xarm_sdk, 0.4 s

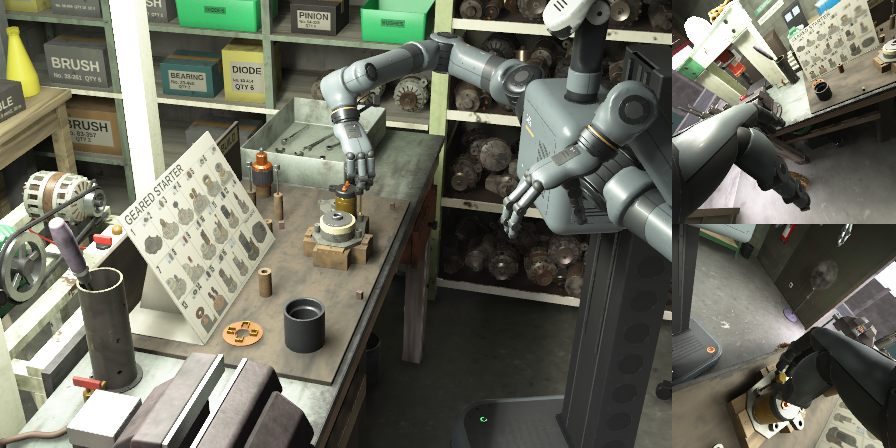R 479 -152 966, 0 5 -100, -21 98 5, 19, tips 17 29 123, 25 65 125, 6 65 125, -13 40 66. L 248 422 1176, 0 1 -100, -100 0 0, 96, tips 17 13 122, 29 -106 123, 6 -107 125, -18 -107 121. Base. Camera 677 1584 1848, -7 -87 -49, -100 8 -1
right.set_servo_cartesian([479.0, -152.2, 966.3, 177.4, 0.7, -167.6])
right.set_gripper_position(171)
right.move_thumb(16.7, 28.7, 123.5)
right.move_index(25.1, 64.6, 124.8)
right.move_middle(5.6, 64.5, 124.8)
right.move_ring(-13.1, 40.0, 66.4)
left.set_servo_cartesian([248.3, 422.1, 1175.8, 179.8, 0.4, -90.0])
left.set_gripper_position(850)
left.move_thumb(16.9, 12.7, 122.0)
left.move_index(29.1, -106.0, 123.5)
left.move_middle(5.6, -106.9, 124.6)
left.move_ring(-18.0, -107.0, 121.0)
base.move(0.0, 0.0, 0.0)

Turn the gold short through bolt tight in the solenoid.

right.set_servo_cartesian([481.3, -153.5, 966.2, 177.6, 0.4, -138.5])
right.set_gripper_position(170)
right.move_thumb(16.9, 28.5, 123.5)
right.move_index(24.9, 65.0, 124.0)
right.move_middle(5.6, 65.0, 124.1)
right.move_ring(-13.1, 40.0, 66.5)
left.set_servo_cartesian([248.4, 422.4, 1175.6, 179.8, 0.4, -90.0])
